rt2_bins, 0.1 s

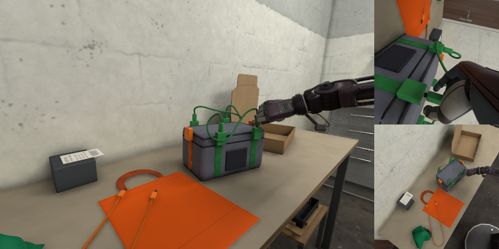R 325 -614 183, 57 -63 -52, 76 64 6, 16, tips 12 19 104, 13 60 105, 5 36 61, -8 35 52, -19 34 48. Base. Camera 352 44 314, 32 -92 -22, -94 -33 1

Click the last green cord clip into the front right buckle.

0 127 128 134 128 128 128 202 128 128 128 128 128 128 128 128 128 128 128 129 128 128 128 128 128 128
